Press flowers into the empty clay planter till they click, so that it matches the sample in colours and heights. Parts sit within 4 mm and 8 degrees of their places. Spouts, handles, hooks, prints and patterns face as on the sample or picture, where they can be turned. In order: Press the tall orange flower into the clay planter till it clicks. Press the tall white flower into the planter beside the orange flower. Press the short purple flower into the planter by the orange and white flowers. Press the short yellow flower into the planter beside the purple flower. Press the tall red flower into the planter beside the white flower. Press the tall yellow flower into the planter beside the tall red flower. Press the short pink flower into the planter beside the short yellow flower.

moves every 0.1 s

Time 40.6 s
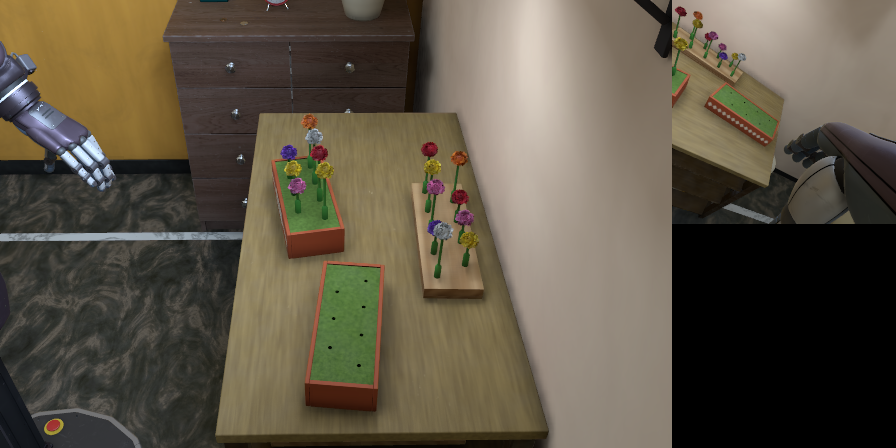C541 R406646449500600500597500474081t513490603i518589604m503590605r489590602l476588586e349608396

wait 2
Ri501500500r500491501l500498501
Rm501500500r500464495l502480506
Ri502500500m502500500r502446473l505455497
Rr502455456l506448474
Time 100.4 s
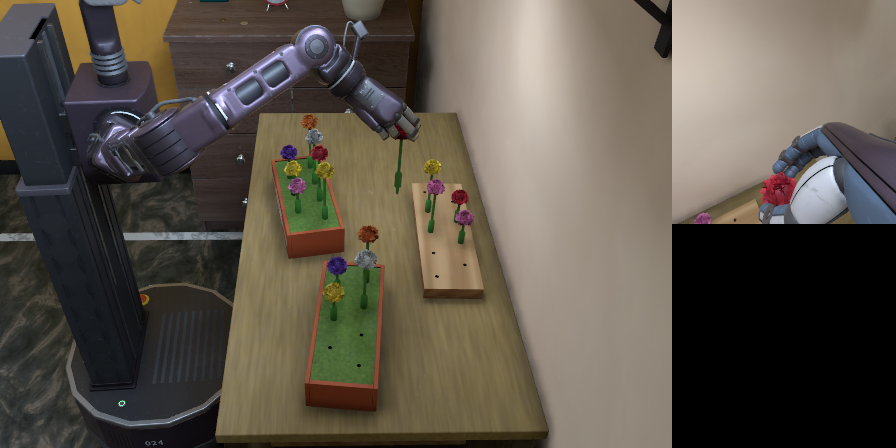C541 R528648482544582536564500423029t512519604i520559605m505561605r492535551l482534546e436643464

R480498445499500500500e479513476
R480501446e481515478
R480504446i500499500m500496499
R481510447
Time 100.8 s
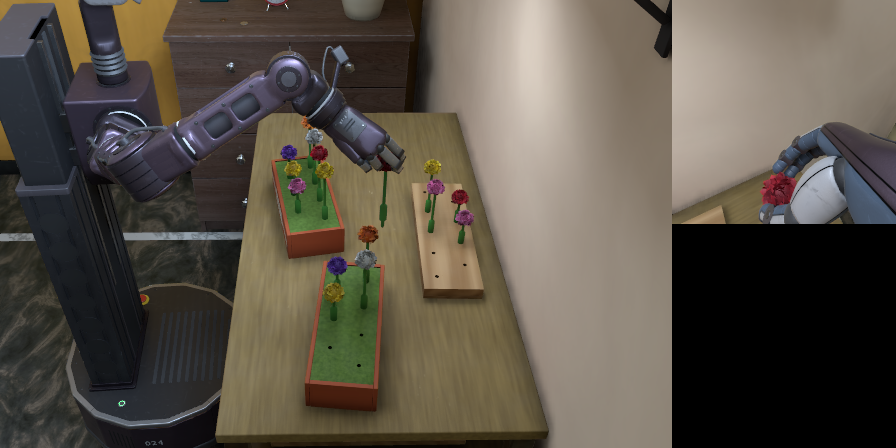C541 R520649460544582536564499423029t512519604i520559605m505561605r492535551l482534546e427649455

R482518449
R484531457
R488542468
R492551480
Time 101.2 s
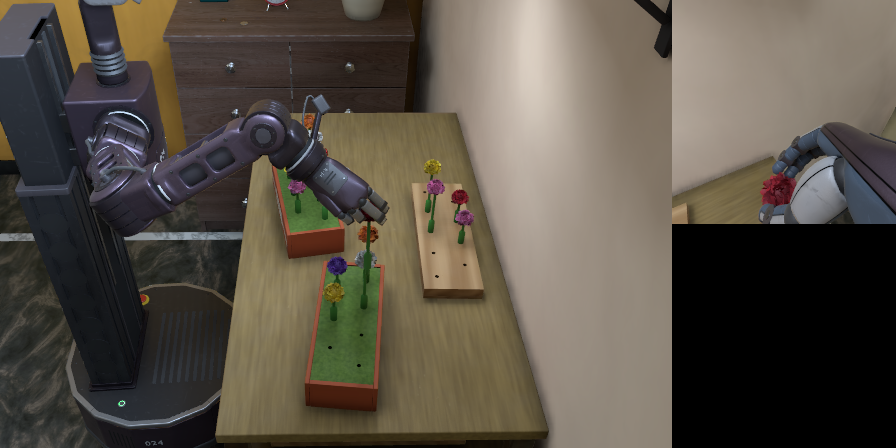C541 R514660442544582536564499423028t512519604i520558605m505561605r492535551l482534546e421660447

R495554488499501500500
R497551494
R498544497
R499533499
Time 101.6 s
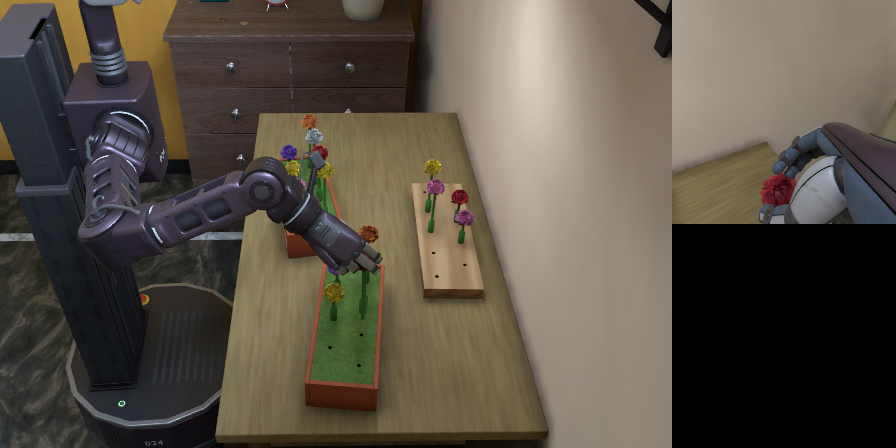C541 R512680438545582534563498422029t512518604i520558605m505561605r492535551l482534546e415672442

R499524500
R499515501
R499509501t500505499
R500504501
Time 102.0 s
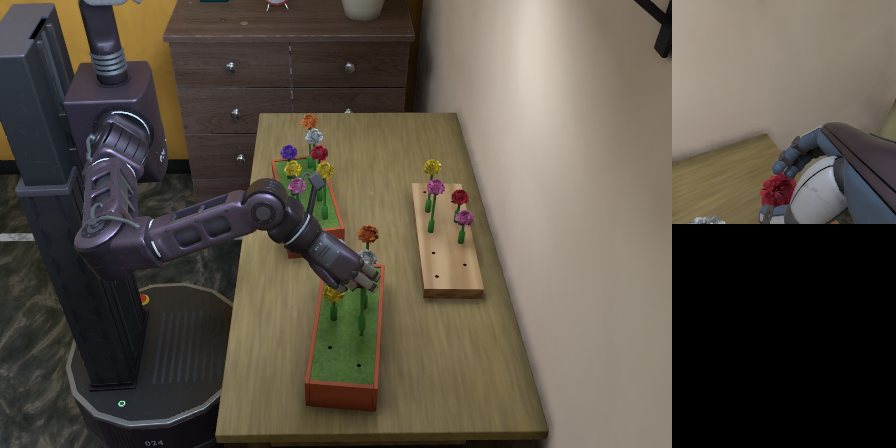C541 R512688438545582535563498422029t512518605i520558605m505561605r492535551l482534546e413676441

R500502501
hold
hold
hold
R499499505
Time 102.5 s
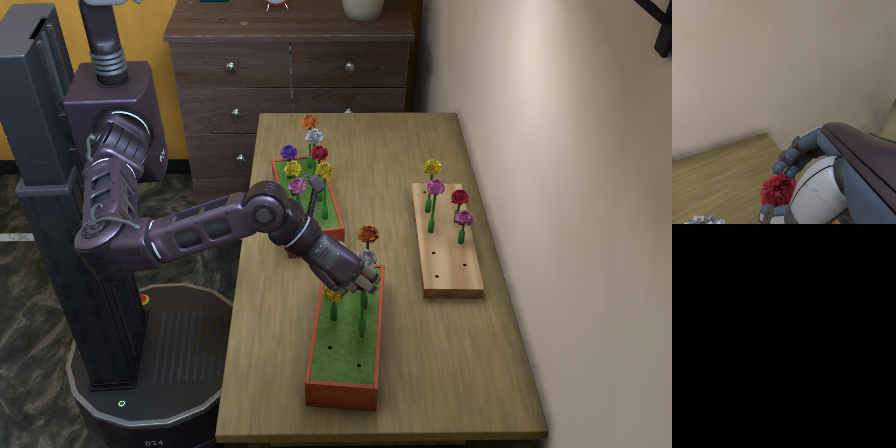C541 R512689438545582535563499422029t512518604i520558605m505561605r492535551l482534546e413676441

R499500509
R500501508
R500502504
R500503502
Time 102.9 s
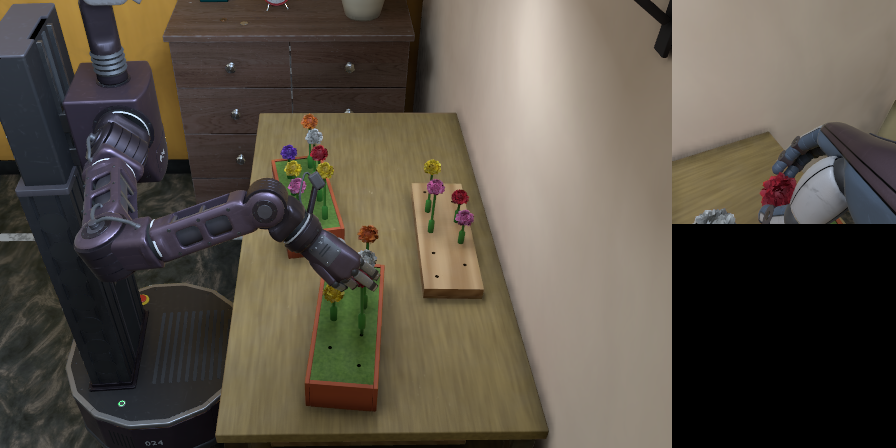C541 R512689440545582535563498422029t512518604i520558605m505561605r492535551l482534546e413676441

R499504501
R500503501
hold
hold
